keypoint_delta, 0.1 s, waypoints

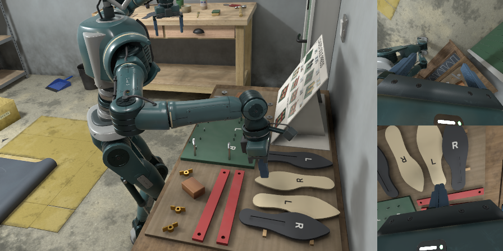R 159 594 687, 17 98 -6, -28 -1 -96, 0. L -129 443 1584, -1 100 0, 97 1 22, 110. Base. Camera 730, -4 53 85, 100 8 0

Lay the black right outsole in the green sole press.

R500501499501500507498500498 L499500500502500499502501499 B500500500
